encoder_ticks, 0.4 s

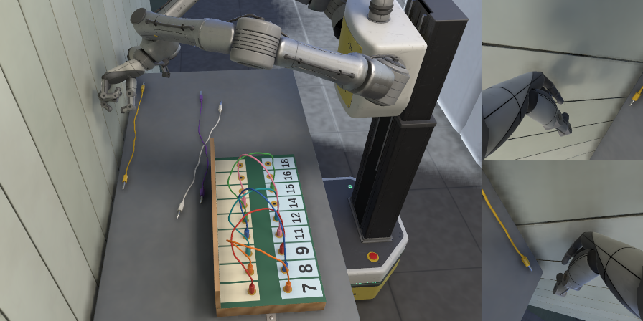R joints 103 36 -124 64 -116 61 -128, 808 -304 117, 2 -71 -71, 100 -1 5, 11, tips 17 31 122, 18 70 124, 7 47 80, -11 43 71. L joints 113 37 -108 66 -113 69 -145, 813 184 282, 16 69 -71, -98 18 -5, 11, tips 17 -31 122, 18 -71 124, 7 -47 80, -11 -43 71. Torso joints 643. Base. Camera 536 1173 1056, -5 -71 -71, -100 7 0
3220,2455,635,2770,732,2742,592,11,17,31,122,18,70,124,7,47,80,-11,43,71,3331,2467,815,2793,757,2837,393,11,17,-31,122,18,-71,124,7,-47,80,-11,-43,71,643,0,0,2048

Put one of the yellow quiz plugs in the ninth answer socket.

3198,2441,635,2747,725,2732,597,11,16,32,122,18,70,124,7,47,80,-11,43,71,3294,2446,802,2789,728,2817,435,11,16,-31,122,18,-70,124,7,-47,80,-11,-43,71,643,0,0,2048
